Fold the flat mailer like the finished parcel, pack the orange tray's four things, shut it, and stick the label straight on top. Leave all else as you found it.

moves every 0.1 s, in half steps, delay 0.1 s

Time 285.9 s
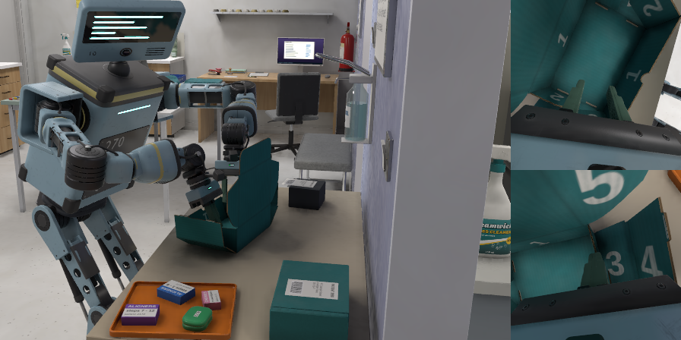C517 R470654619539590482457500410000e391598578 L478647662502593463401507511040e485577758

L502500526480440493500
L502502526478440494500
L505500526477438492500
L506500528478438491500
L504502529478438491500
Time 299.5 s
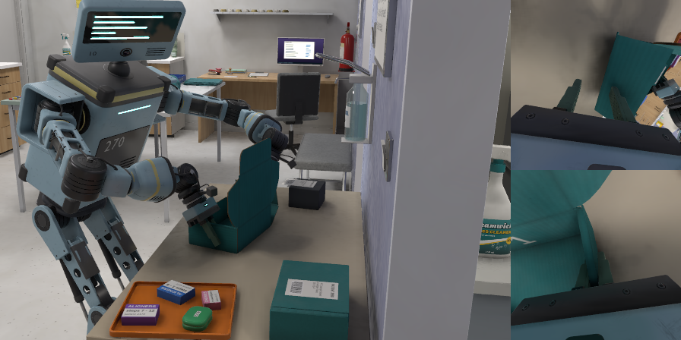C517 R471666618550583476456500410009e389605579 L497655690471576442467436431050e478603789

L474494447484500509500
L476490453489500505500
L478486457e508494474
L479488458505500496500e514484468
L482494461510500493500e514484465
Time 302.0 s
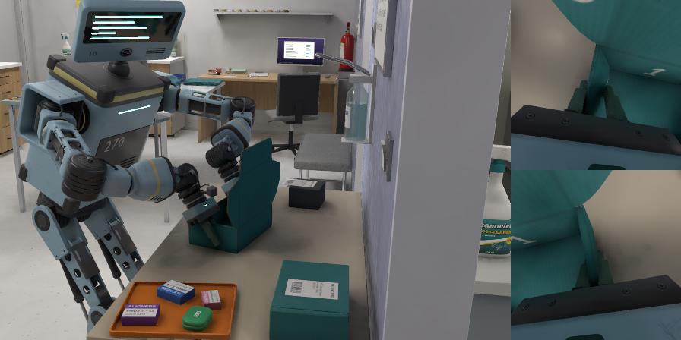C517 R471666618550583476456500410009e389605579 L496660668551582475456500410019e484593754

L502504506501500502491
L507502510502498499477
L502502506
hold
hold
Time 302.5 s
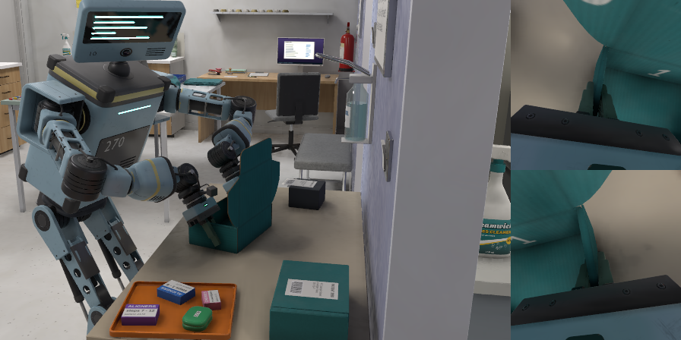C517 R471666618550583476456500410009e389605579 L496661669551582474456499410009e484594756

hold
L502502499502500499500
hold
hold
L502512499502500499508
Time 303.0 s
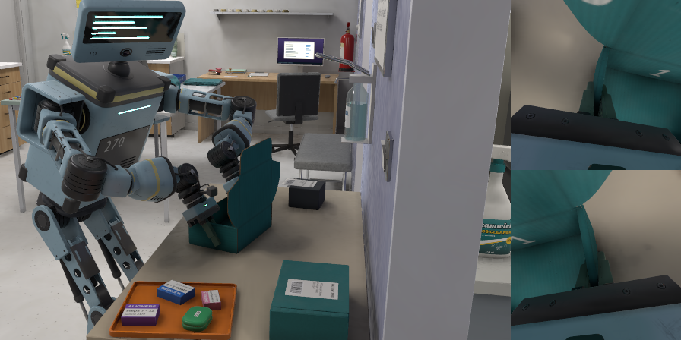C517 R471666618550583476456500410009e389605579 L496661669551582474456500410008e484594756

L501522502
L501532502e498512494
L502542503501500502508e497514492
L500542503502500503500
L500536503
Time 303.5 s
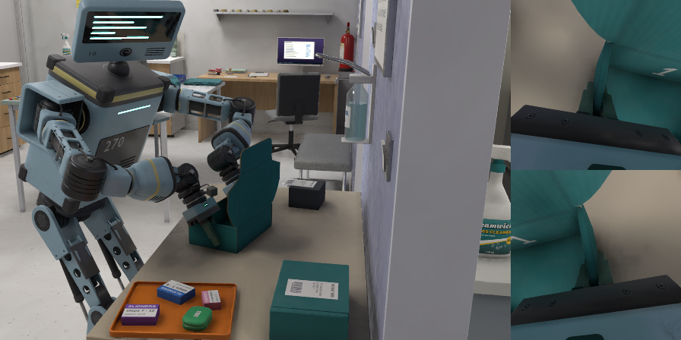C517 R471666618550583476456500410009e389605579 L496664669552582474456500410009e484595755

L501540502
L501542502
L504540502
hold
hold
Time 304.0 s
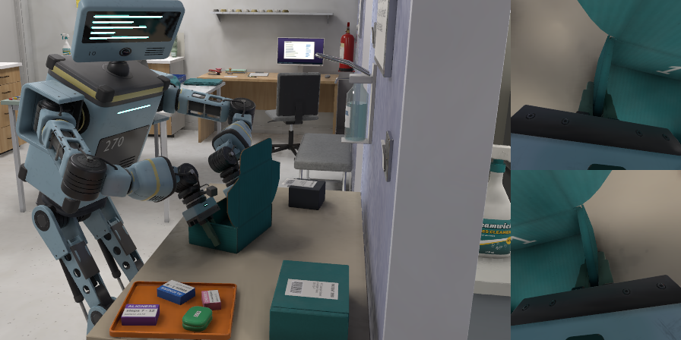C517 R471666618550583476456500410009e389605579 L496666669549583475456500410009e484596755

hold
hold
R504502499496500495540 L503526500499500496519
R504498499496500495540 L503516500
R504496499496500495540 L503504498
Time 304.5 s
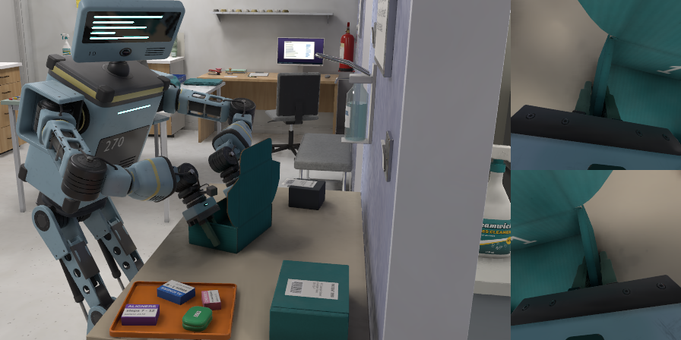C517 R471666618550583475456500410030e389605579 L496666669548584476456500410028e484596755

R501490502498500497540 L502490499
R487460509498500497540 L485458506e503476508
R469426515499500498527 L467424516e506458518
R454412509501500502500 L460414534500500500500e506452532
R448416493505502506500 L465424553502500506500e505454548
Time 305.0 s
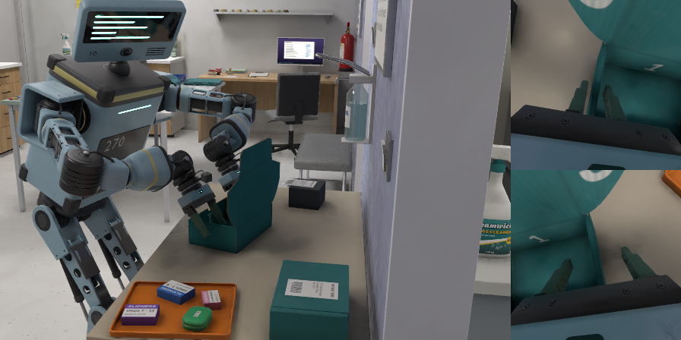C517 R465652620551582475456500410086e387599576 L490652673550583475456500410028e485588759

R449424468508504511500 L475442578505498511500e501458569
R451432447509506516500 L485456598509498516500
R452436434510506517500 L489464610510500520500
R448438429511506519500 L490470614510500520500
R450436428511506519500e435456479 L491470616510498520500e464474613
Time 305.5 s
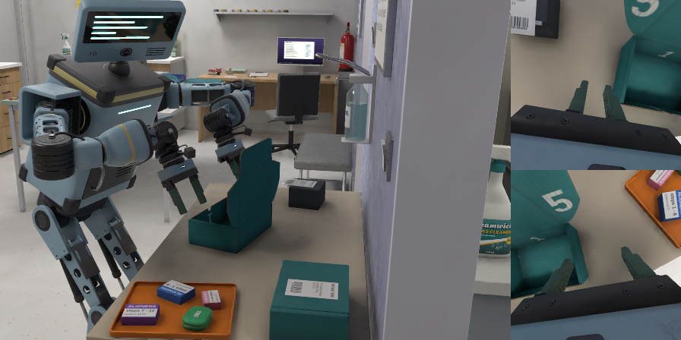C517 R451632606538590481452502412086e370587567 L485639700538591481456500410028e482579785

R450438428513506521500e439458485 L492468615511498522500
R450438428513508521500 L492468615511500522500
R451438429510508520500 L490468614511500522500
R449438431510506520500 L490468614511498522500
R448438429511506519500 L491468616509498523500
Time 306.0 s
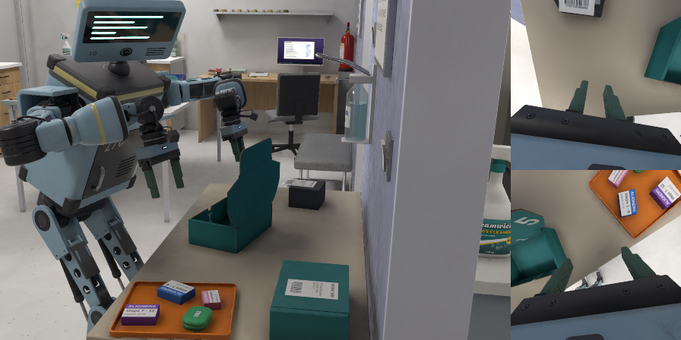C517 R437615586520597489446502416086e356578565 L483630731520597491457500410028e467576814

R448438429511506519500 L491468616509500523500
R449436431511506519500 L491466616510500520500
R452436431510508520500 L491466616510500520500
R454442434509508518500e498476501 L492468608510498520500
R472466461507504512500 L494480566507500512500
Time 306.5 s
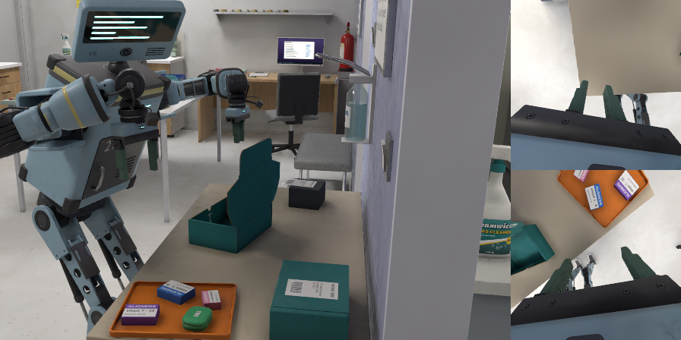C517 R423597567502600499441501419086e351573565 L480621762502600499457500410028e447579832

R491490487
L501500502501500502500
hold
hold
hold
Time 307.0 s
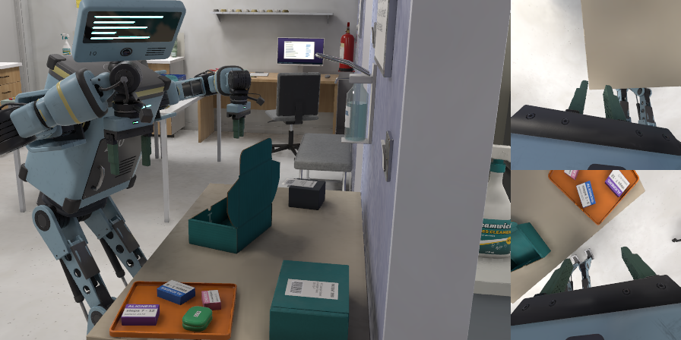C517 R422595565500600500441500420086e351572565 L480620765500600500457500410028e446579833

hold
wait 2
B503498501
B512491503
B523483506
B531477508
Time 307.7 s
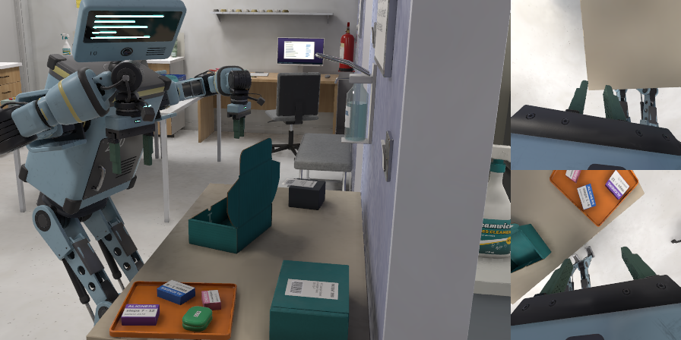C517 R426595562500600500441500419086e356572559 L482620762500600499458500409028e447579828

B535474508
B532476508
B524482506
B513491503
R496496508
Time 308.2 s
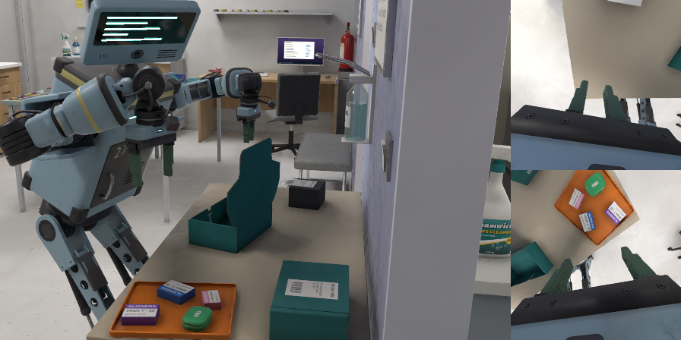C517 R439596545500600501443500418086e368572543 L491620747499600500460500408028e453579814

hold
hold
hold
hold
hold
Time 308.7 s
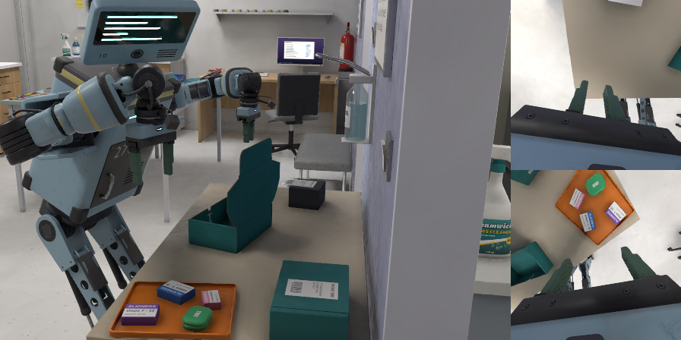C517 R439596547500600500443500418086e368572543 L490620748500600500460500408028e453579814

hold
hold
hold
R499508496500498500482
R495544476500484500500
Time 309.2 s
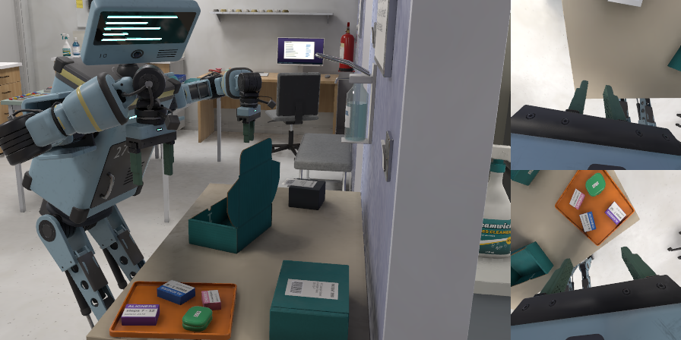C517 R438596546500600500444500417078e368572543 L490620748500600500460500408028e453579814

R488584457500468500500
R484602445500460500500
R486604443500460500500
R487604445500460500500
R487602448498460501500
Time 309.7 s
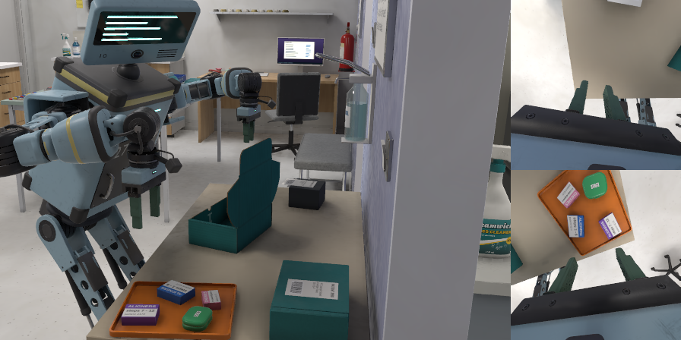C517 R435623532500600501476501403068e360581543 L490620748500600500460500408028e453579814

R485602446498462501500
R488594449499464498500e493514500
R492558469499476498500
hold
hold
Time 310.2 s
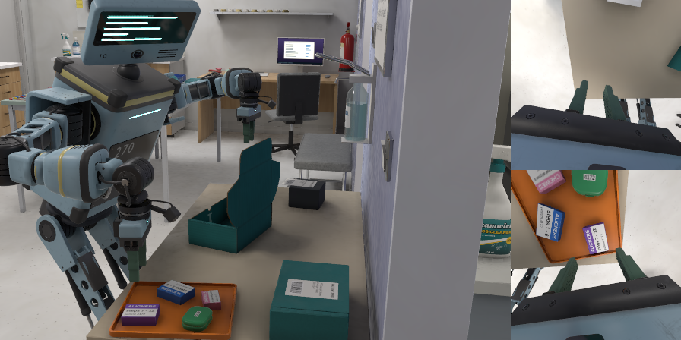C517 R433642522500600500501500400068e358584543 L490620748500600500460500408028e453579814

hold
R500500500
hold
R500520500
R502554499
R502578499
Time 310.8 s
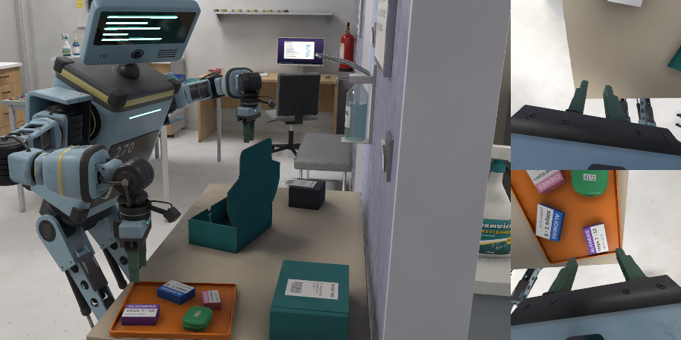C517 R433645523500600500501500400068e358586543 L490620748500600500460500408028e453579814

R502584499
R502572499
R502552499
R500540500
R500534500
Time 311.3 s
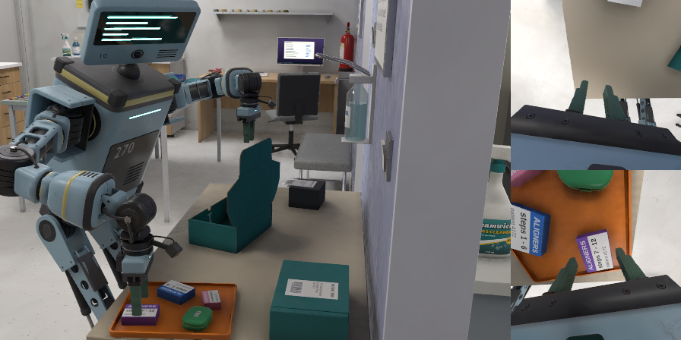C517 R433664522500600500501500400068e361591543 L490620748500600500460500408028e453579814

R500524500
hold
hold
hold
hold
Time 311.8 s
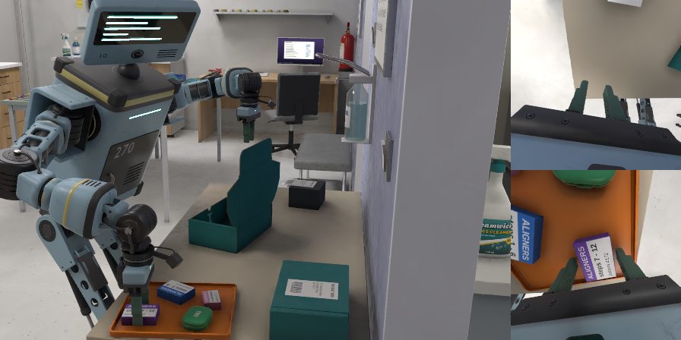C517 R433668522500600500501500400068e362592543 L490620748500600500460500408028e453579814

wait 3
R499500498500500500497
hold
R500500500
R500500500500500500497
hold
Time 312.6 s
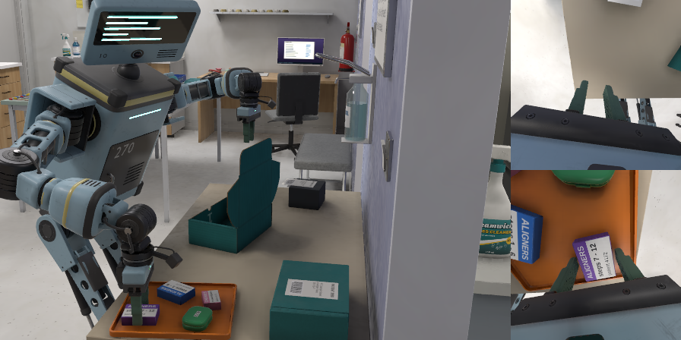C517 R433668522500600500501500400062e362592543 L490620748500600500460500408028e453579814

R500500500500500500497
hold
R500500500500500500497
hold
R500500500500500500497
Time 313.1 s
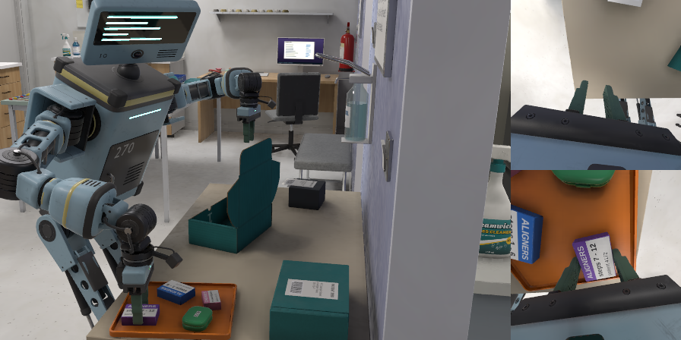C517 R433668522500600500501500400056e362592543 L490620748500600500460500408028e453579814

hold
R500500500500500500497
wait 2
R501444502
R502392506e485464496
R506386518500496500500e486466498
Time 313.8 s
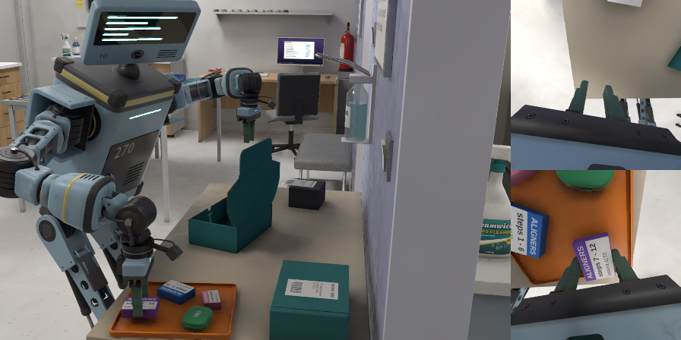C517 R433656522500600500501500400054e360588543 L490620748500600500460500408028e453579814

R510410537501490502500e494478499
R522438561501486502500e504484499
R532462584500482500500
R537482604500476500500
R541496616500472500500
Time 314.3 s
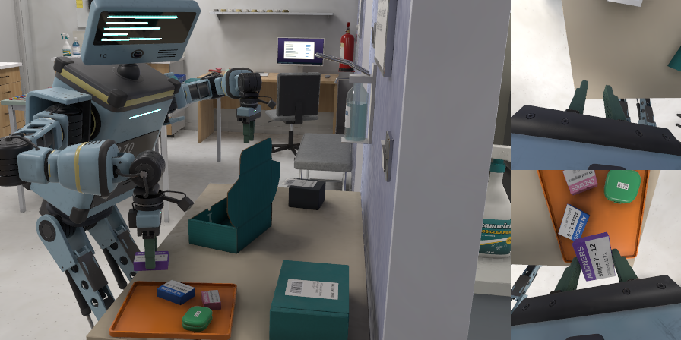C517 R440640542500600500516500401054e362585543 L490620748500600500460500408028e453579814

R542504621500472500500
R543504622502472499500e561504505
R543502622503472500500e568502508
R541502624501472502500e579504514
R541502624500470500500e587508521
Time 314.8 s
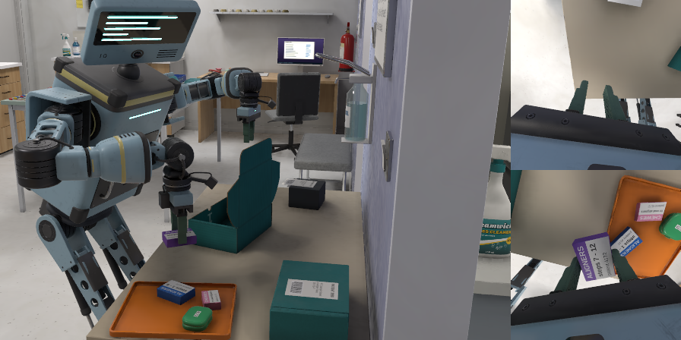C517 R451641576500600500542500409054e380586545 L490620748500600500460500408028e453579814

R543502622502470499500e590508528
R543504622502472499500e596508536
R541502624500472500500
R541502624500472500500
R543500622502472499500
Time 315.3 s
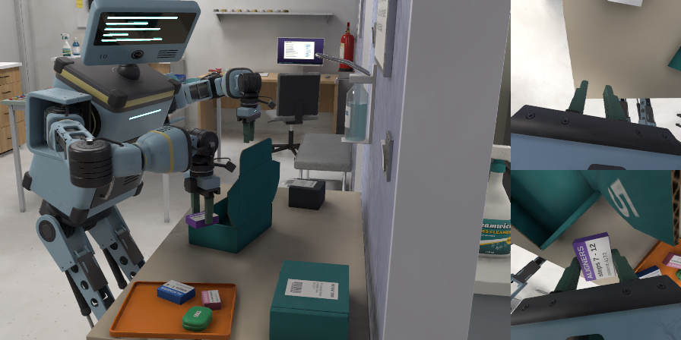C517 R462642610500600499566500425054e407589556 L490620748500600500460500408028e453579814

R540504622503472500500e593502573
R540502622500472500500
R541502624500472500500
R541502624502472499500
R540502622502472499500
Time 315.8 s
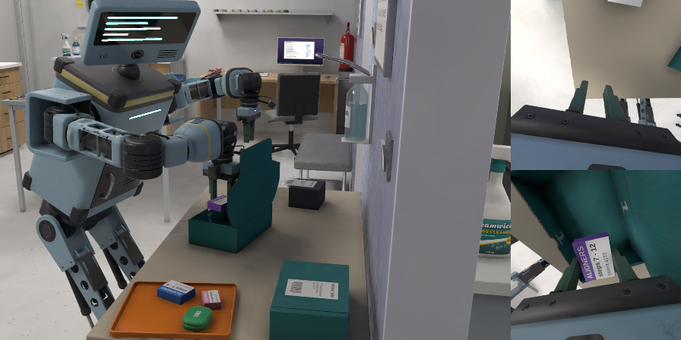C517 R473643644500600500584500445054e431590580 L490620748500600500460500408028e453579814

R537502612500474500500e555496599
R524502569500484500500
R508500521502494499500
hold
R499498496
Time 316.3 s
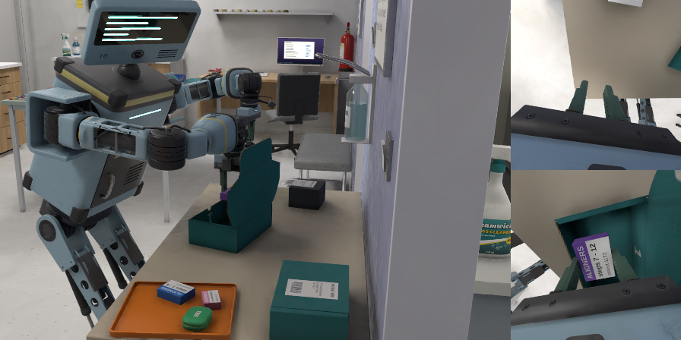C517 R478643660499600500590500456054e439590594 L490620748500600500460500408028e453579814

hold
hold
R500534500
R500568500
R500580500
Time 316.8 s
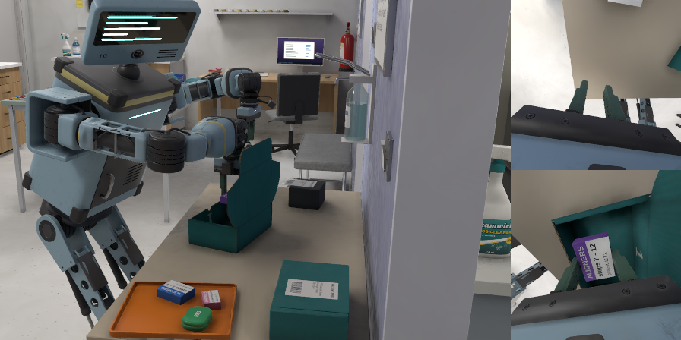C517 R478650660499600500590501456054e438594594 L490620748500600500460500408028e453579814

R500574500
R499562498
R500548500
R500536500e498510504
R500526500
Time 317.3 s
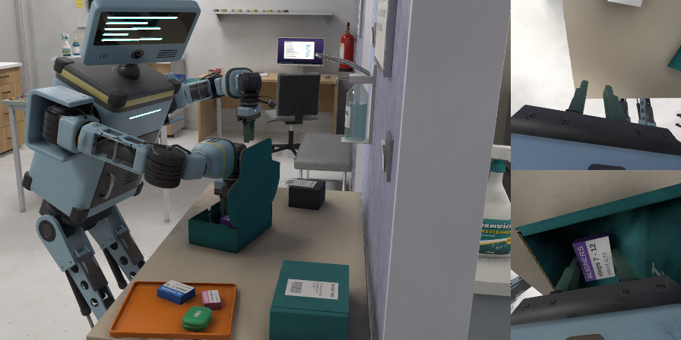C517 R478666660500600500590501456054e437602595 L490620748500600500460500408028e453579814

R500514500
hold
hold
R500500500500500500510
hold
hold
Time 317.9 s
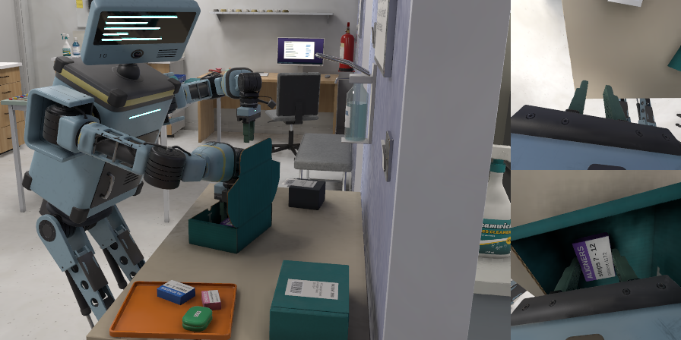C517 R478668660500600500590500456062e437602596 L490620748500600500460500408028e453579814

hold
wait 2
R502490499
R500446497
R498400494
R492396479
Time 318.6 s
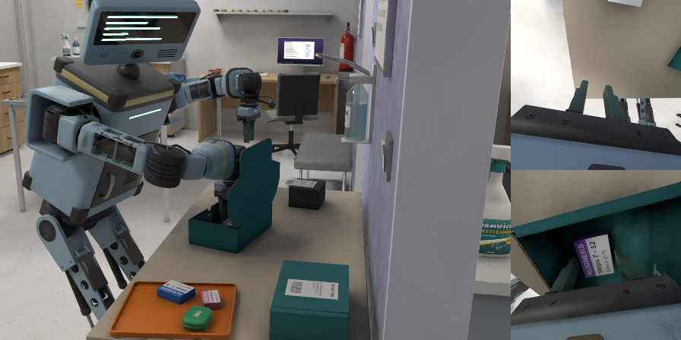C517 R478660659500600500590500456064e437597594 L490620748500600500460500408028e453579814

R485414459500498500500
R476442433e474462437
R469464411498498501500
R462484394498496501500
R458494382500496500500
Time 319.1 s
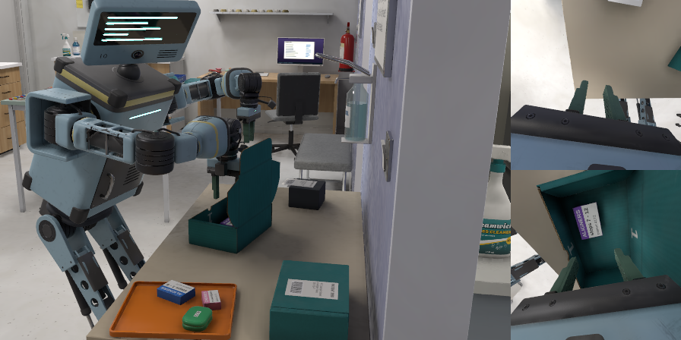C517 R472642642500600500591500458064e428589575 L490620748500600500460500408028e453579814

R456500379500496500500
R457502378500496500500e412490421
R462502377500496503500
R466500376500496503500
R472500377498496501500
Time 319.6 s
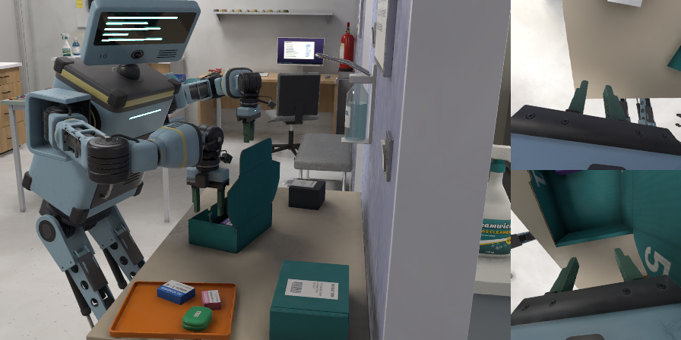C517 R461641609500600501592500462064e403587553 L490620748500600500460500408028e453579814

R476500376498496501500
R485500375500496500500
R491500375500496500500e437490479
R498500375498496501500e452488485
R503500376e468492491
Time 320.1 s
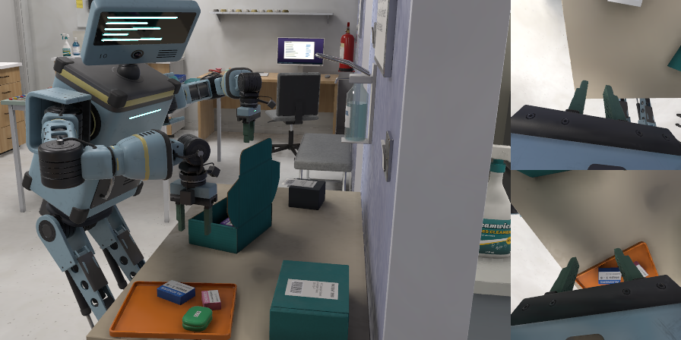C517 R457641574500600501594500465064e384586546 L490620748500600500460500408028e453579814

R508502375498496501500
R514498373
R518498373499496498500
R522500375499496498500
R522502387500496500500
